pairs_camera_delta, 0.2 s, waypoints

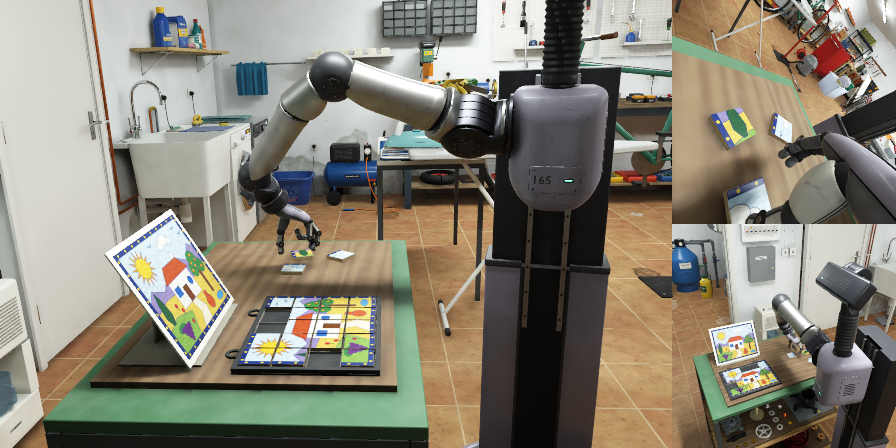R -90 54 1303, 1 97 26, 91 -12 40, 63, tips 13 1 105, 20 77 106, 6 77 105, -8 34 55. Base. Camera 1266, -4 -96 -27

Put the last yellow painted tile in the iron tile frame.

position x=+6 y=-4 z=+59 rotation rx=+0.9 ry=+8.9 rz=+1.5 grip=+1 thumb thumb_x=+0 thumb_y=+0 thumb_z=+0 index index_x=+0 index_y=+0 index_z=+0 middle middle_x=+0 middle_y=+0 middle_z=+0 ring ring_x=+0 ring_y=+0 ring_z=+0 | base forward=+0 left=+0 turn_left=+0.0
